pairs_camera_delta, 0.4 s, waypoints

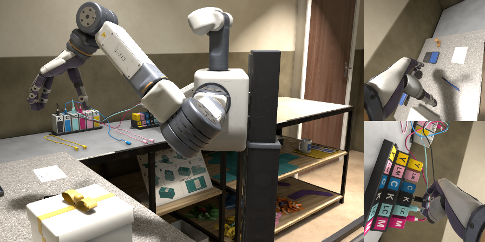R -193 -89 1951, -8 3 100, -98 -20 -8, 0, tips 16 36 106, 19 53 108, 7 45 63, -11 43 56, -22 42 51. L -290 -39 829, 0 98 22, 99 2 -11, 96, tips 15 12 123, 21 -106 124, 4 -106 125, -13 -107 122, -28 -104 102. Base. Camera 458, 0 -98 -22

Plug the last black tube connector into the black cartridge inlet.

R: position x=+0 y=+7 z=+4 rotation rx=-0.2 ry=+0.0 rz=-0.2 grip=+1 thumb thumb_x=+4 thumb_y=+12 thumb_z=-6 index index_x=+3 index_y=-11 index_z=-7 middle middle_x=+0 middle_y=-1 middle_z=+1 ring ring_x=+1 ring_y=+0 ring_z=+1 little little_x=+1 little_y=+0 little_z=+0 | L: position x=+0 y=+0 z=+0 | base forward=+0 left=+0 turn_left=+0.0
